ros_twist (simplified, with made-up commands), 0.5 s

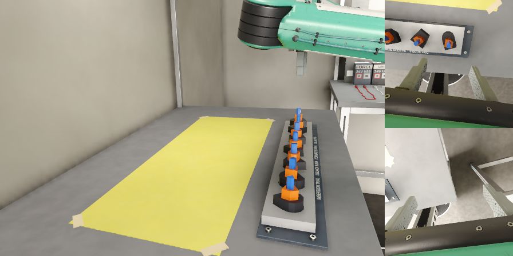R 480 -346 266, 0 0 -100, 0 -100 0, 110. L 409 -8 208, 1 0 -100, -1 -100 0, 70. Base. Camera 309 1012 326, 43 -86 -29, -90 -43 -5

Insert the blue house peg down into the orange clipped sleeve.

finished: true
